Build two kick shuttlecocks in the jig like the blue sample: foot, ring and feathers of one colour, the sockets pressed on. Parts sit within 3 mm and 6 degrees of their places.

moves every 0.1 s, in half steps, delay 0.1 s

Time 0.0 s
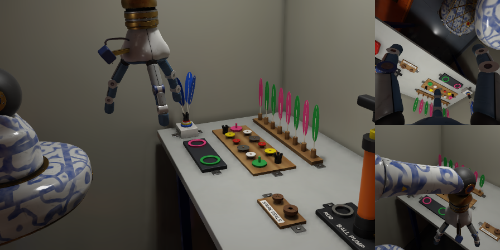C521 R479551420500600500461500592142t500418647i571541647m429541647e403458424

hold
R500498500500510500500t500506500i495497500m505497500
R500494500500524500500t500512500i490494500m510494500
R500490500500534500500i490494500m510494500
R500490500500538500500t500509499i491495499m509495499
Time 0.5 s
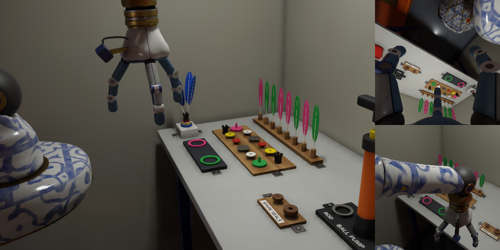C521 R479550420500600500472500596130t500427647i564537647m436537647e403458424

R500492500500530500500t500506500i491495500m509495500
Rt500506500i490495500m510495500
Rt500506500i490494500m510494500
Rt500507500i490494500m510494500
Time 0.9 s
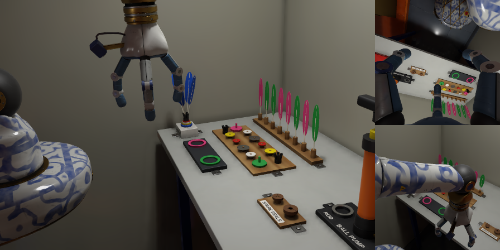C521 R479549420500600500488500599108t500435647i553531647m447531647e402458424

Rt500507500i490494500m510494500
Rt500508500i490494500m510494500
Rt500508500i490494500m510494500
Rt500509500i490494500m510494500
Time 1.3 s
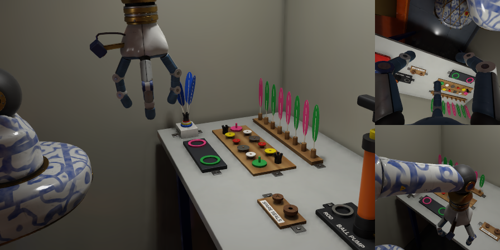C521 R479549420500600500488500599084t500444647i541524647m459524647e402458424

Rt500509500i489494500m511494500 B501501500
Rt500509500i489494500m511494500 B507503500
Rt500512500i489494500m511494500 B516507500
Rt500512500i489494500m511494500 B525512500
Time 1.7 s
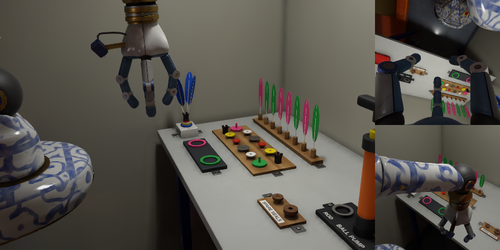C521 R480549422501600500488500599059t500455647i529517647m471517647e403458425

Rt500512500i489494500m511494500 B533516500
Rt500512500i490494500m510494500 B539519500
Rt500512500i495497500m505497500 B544521501
Rt500512500i496498500m504498500 B546522501
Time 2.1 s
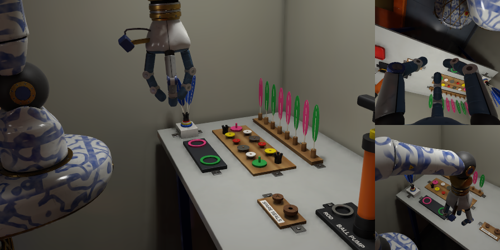C521 R490549434500600500488500599030t500470647i517510647m483510647e412458435

Rt500506499i496497498m504497498 B546522500
Rt500514493i480488488m520488488 B543521500
Rt500503500i500499500m500499500 B539519500
Rt500507498i492495496m508495496 B533516500
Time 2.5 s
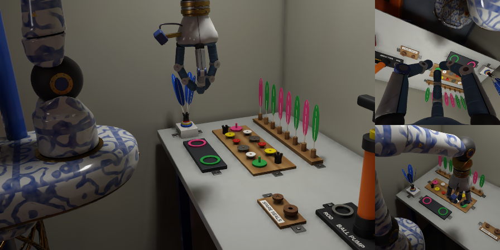C521 R505549450500600500488500599005t500483644i507504642m493504642e426458451

Rt500517491i481490485m519490485 B525512500
Rt500499502i506504503m494504503 B516508500
hold
hold
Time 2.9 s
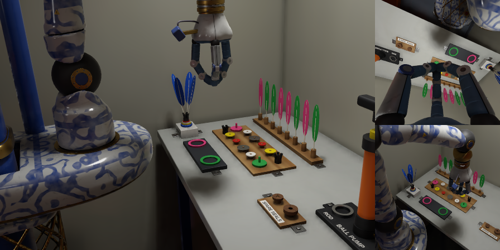C521 R512549457500600500488500599002t500488644i507503643m493503643e434458460

hold
hold
hold
R504500501
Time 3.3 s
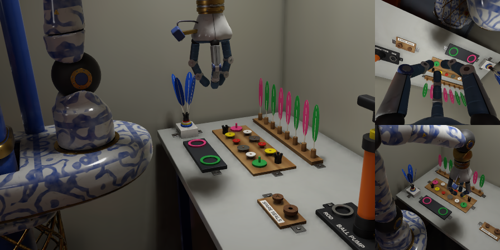C521 R511549457500600500488500599017t500483647i515508647m485508647e434458461

R515502512496502499500
R536508531492506499500
R558518556488510498500
R577532585487512495500
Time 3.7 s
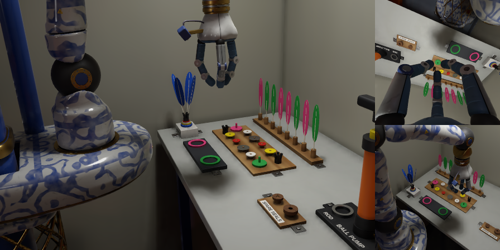C521 R516550461501600496491504600017t500483647i515508647m485508647e438459463

R587548616486514492500e590520562
R585568648490516492500e600532568
R573590675497518490500e605546574
R552606691505518493500e599558578
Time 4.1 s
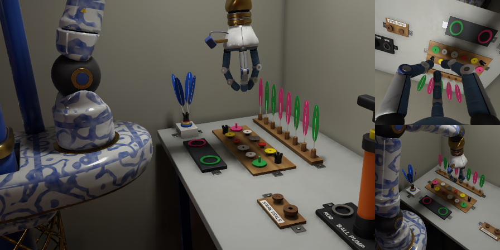C521 R533562487504599487502513599017t500483647i515508647m485508647e457463476

R525614693510520495500e589566574
R503612685515520499500e577568568
R485602665518520503500e562564556
R475584634518518504500e546554543
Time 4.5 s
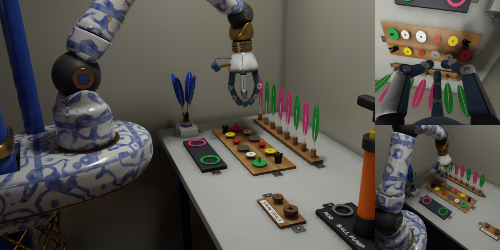C521 R537585526503600492516507598017t500483647i515508647m485508647e476476492

R475560593514514503500e530540528
R482532553e517522513
R492512521506502500500e506508502
Re501500498
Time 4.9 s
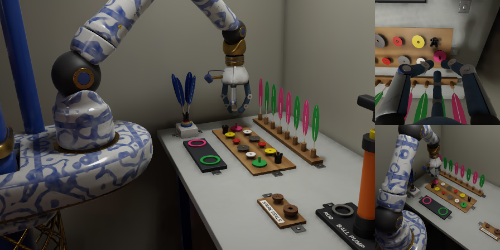C521 R532596544500600499524501597018t500483647i515508647m485508647e483486499

R500498500502500501500
hold
R500502500
R502512501
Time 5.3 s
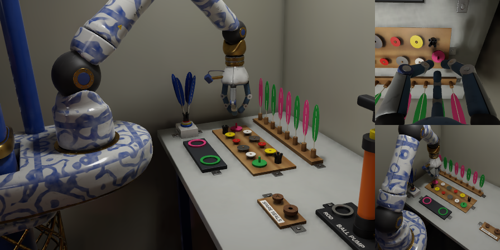C521 R532596544500600500524500597018t500483647i515508647m485508647e483486499

R503526503
R504542506
R504550506
R501542503
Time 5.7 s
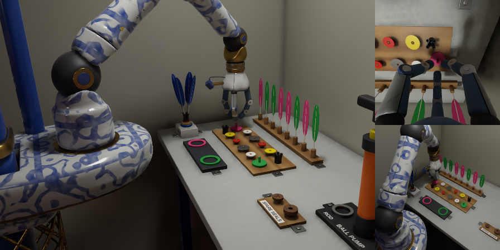C521 R533602545500600500524500597018t500483647i515508647m485508647e485489501

R500528500
R500514500
R502506501
R500502500
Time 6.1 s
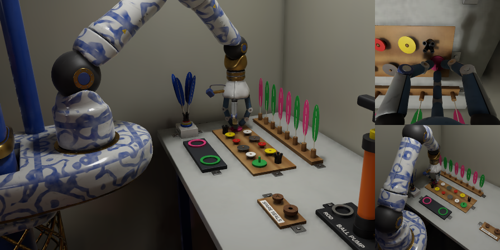C521 R533608545500600500524500597018t500483647i515508647m485508647e487492503

hold
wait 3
Rt500504500i497498500m503498500
Rt500505500i495498500m505498500
Rt500506500
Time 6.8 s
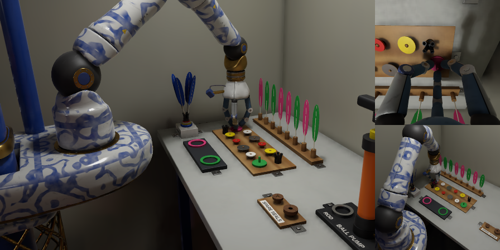C521 R533608545500600500524500597015t500485647i514508647m486508647e487492503

Rt500506500i495497500m505497500
Rt500505500i495497500m505497500
Rt500506500i495497500m505497500
R500498500t500501499i498499499m502499499
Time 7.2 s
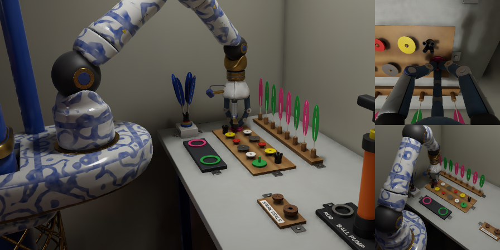C521 R533608545500600500524500597003t500491647i509505647m491505647e487492503

R500488500t500506497i492496495m508496495
R499476497t500510493i486492490m514492490
R491456490t500514492i483490488m517490488
R475448480m516491489
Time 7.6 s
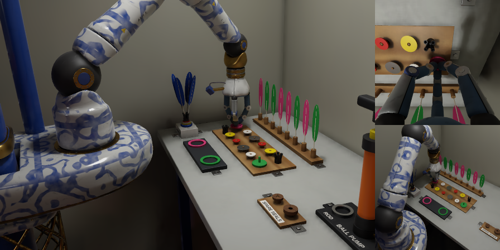C521 R533604545500600500524500597001t500492646i508504647m492504646e487491502

R452462463t500512493
R433484445
R423496437
R422498434
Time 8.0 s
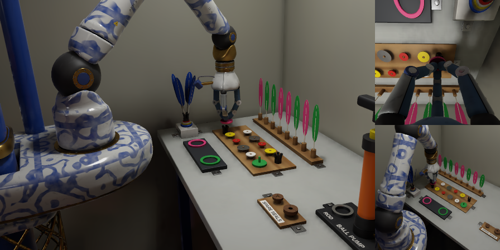C521 R522598536500600501524499597000t500493646i508504646m493504646e479481496

R422500434
R425500438
R431500444
R441504452
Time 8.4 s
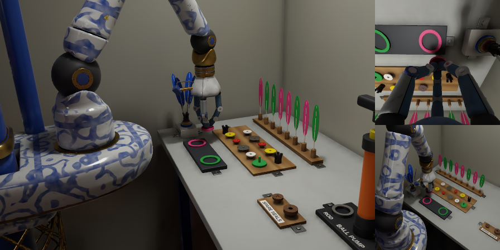C521 R507598522501600501524499597000t500493646i508504646m493504646e470472489

R464510469
R485514488
R495512496
hold
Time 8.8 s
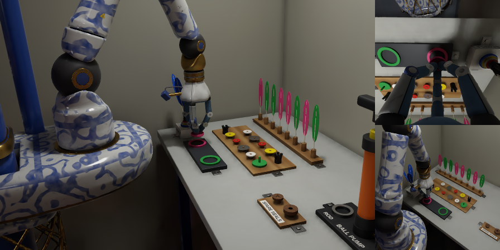C521 R500600517500600500524500597000t500493646i508504646m493504646e467469486

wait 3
R500500500
hold
hold
R500502500
R498510499
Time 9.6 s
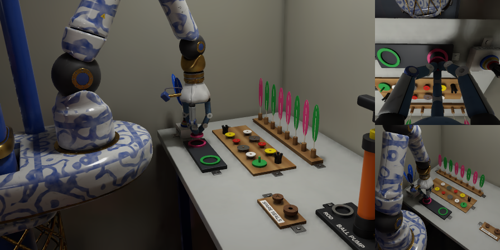C521 R500601517500600500524500597000t500493646i508504646m493504646e467469486

R498518499
R498522499
R498522499
R500518500
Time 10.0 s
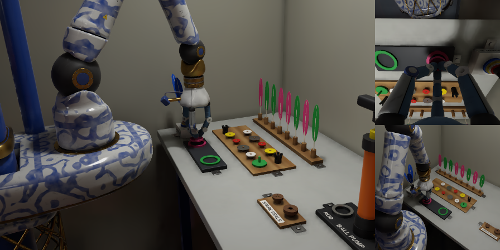C521 R499604516500600500524500597000t500493646i508504646m493504646e469471488

R500514500
hold
R500502500
Rt500511494i483492489m517492489
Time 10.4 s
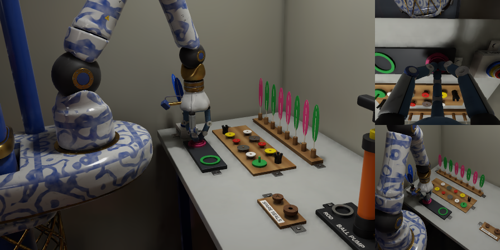C521 R499607516500600500524500597000t500493646i508504646m492504646e471473490

hold
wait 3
Rt500506497i491495495m509496495
Rt500501500i499500500m501500500
Rt500499500i501500500m499500500
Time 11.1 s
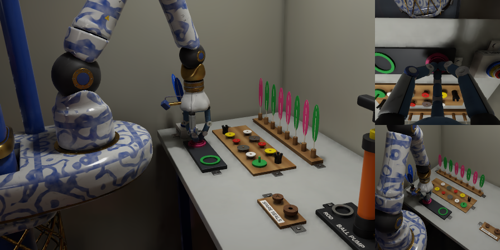C521 R499607516500600500524500597001t500492646i508505647m492504646e471473490

Rt500498500i501501500m499501500
Rt500498499i502501499m499501499
Rt500497499i502501499m498501499
Rt500494500i506503500m494503500
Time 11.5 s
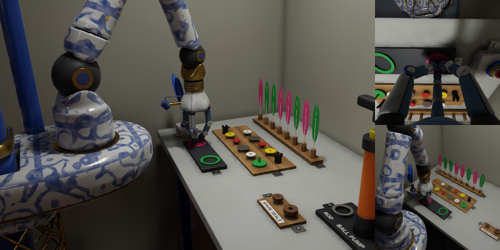C521 R499607516500600500524500597005t500490646i510506647m491505647e471473490

Ri505503500m495503500
Rt500496500
Rt500498500
R500494500
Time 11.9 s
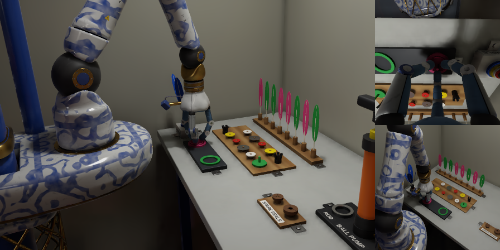C521 R499607516500600500524500597016t500484646i514508646m486508646e471473490

R500484500
R504466495
R511448487
R530448473
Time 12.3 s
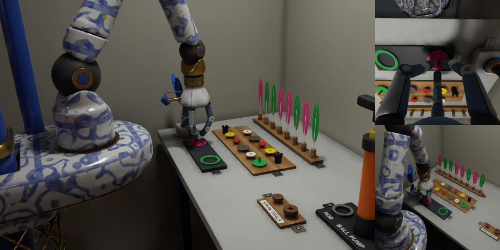C521 R500602516500600500524500597017t500483646i515509646m485508646e469471488

R553468451
R569488436
R576498430
R576500430
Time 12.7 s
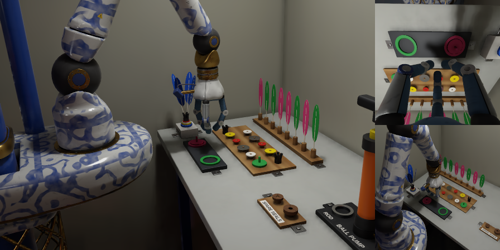C521 R512596506500600500524500597017t500483646i515509646m485508646e468469480

R576500430
R574500429
R573500431
R572500435
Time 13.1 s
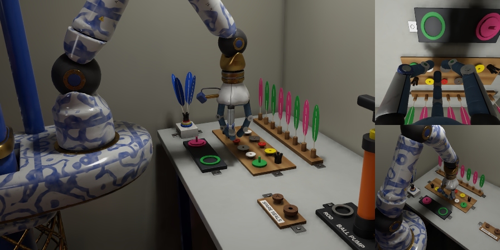C521 R527596491499600500524500597017t500483646i515509646m485508646e476472473

R566500439
R550500453
R531500469
R516498485
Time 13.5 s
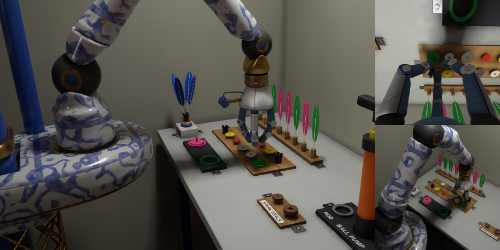C521 R540596480500600500524500597017t500483646i515509646m485508646e483476468

R509498493
hold
hold
R500500500
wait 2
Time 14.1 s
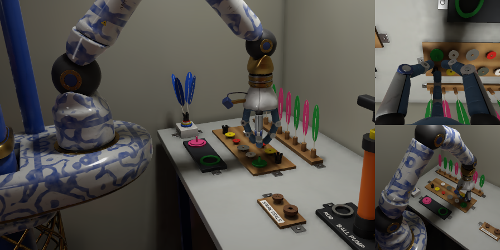C521 R542596478500600500524500597017t500483646i515509646m485508646e484477467

hold
R498510499
R498524499
R499538497
R499546497
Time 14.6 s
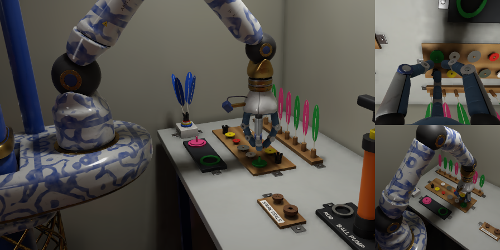C521 R541599478500600500524500597017t500483646i515509646m485508646e485478467

R499540497
R500528500
R500514500
R500506500
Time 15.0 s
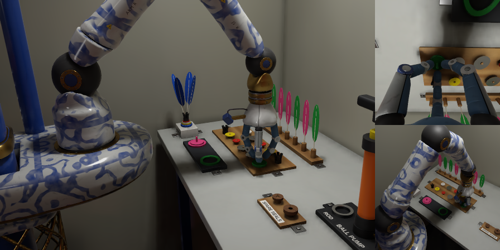C521 R541607478500600500524500597017t500483646i515509646m485508646e490482467

R500502500
hold
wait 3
Rt500504500i496498500m504498500
hold
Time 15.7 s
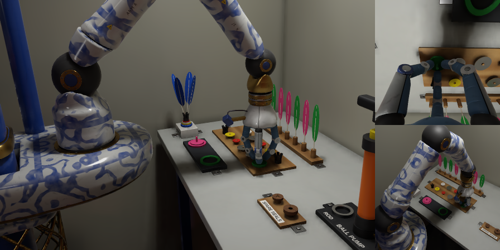C521 R541607478500600500524500597017t500484646i515509646m485508646e490482467

Rt500504500i496498500m504498500
Rt500504500i496497500m504497500
Rt500504500i496497500m504498500
Rt500504500i496497500m504497500
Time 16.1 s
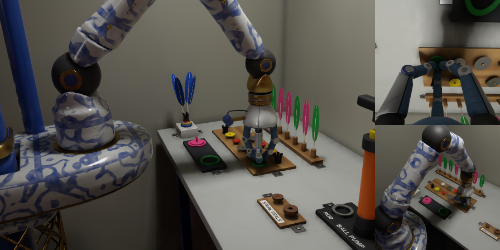C521 R541607478500600500524500597007t500489646i510506647m490506647e490482467

Rt500504500i495498500m504497500
Rt500502499i497498498m503498498
Rt500506496i491495494m509495494
Rt500511493i485491489m515492489
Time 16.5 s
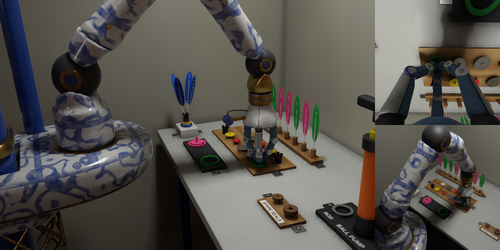C521 R541607478500600500524500597003t500491647i508505647m492504647e490482467

R500492500t500512493i484491489m516491489
R500480500m515492490
R483470504
R455466511
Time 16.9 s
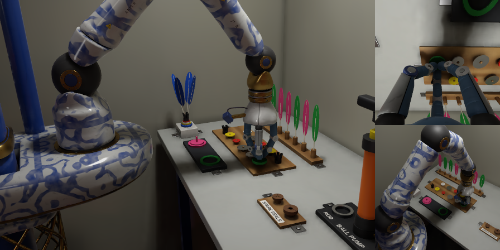C521 R541605478500600500524500597001t500492646i508504646m493504646e489481467

R425472517
R402486523
R395498524
R399500524
